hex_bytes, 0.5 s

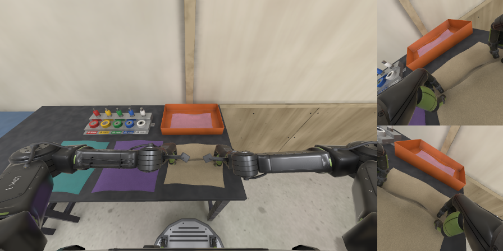R 122 530 281, -15 99 1, 5 0 100, 0, tips 16 36 123, 16 58 124, 7 45 66, -10 42 59, -22 41 53. L -63 530 288, 15 99 -2, -7 -1 -100, 0, tips 15 -36 122, 17 -54 123, 6 -44 70, -9 -40 61, -21 -40 55. Base. Head 0 46. Camera 1394, 0 72 69, 100 0 0

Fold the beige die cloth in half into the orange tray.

800800800800800800FFF7FE82C7F28077D07ED7FA7FD7F680080080080480A7EA800800800800800800FFF7FF7E47FA8008008008027FC7B67F57F57D37FA7F47E3800800800800800
